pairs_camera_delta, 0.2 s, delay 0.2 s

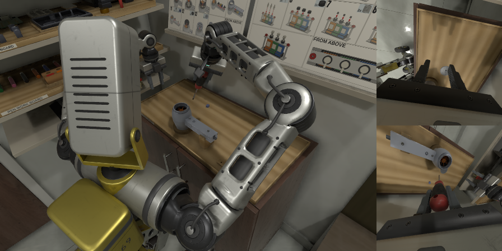R 47 -168 776, -17 37 91, -95 -29 -6, 33. L -148 -194 1018, 9 74 67, 78 -47 42, 45. Base. Camera 683, -9 -74 -67

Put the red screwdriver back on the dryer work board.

R: position x=-1 y=+6 z=+39 rotation rx=+12.9 ry=-11.6 rz=-25.1 grip=-15 | L: position x=+11 y=+1 z=-10 rotation rx=-1.0 ry=+2.4 rz=-1.8 | base forward=+0 left=+0 turn_left=+0.0
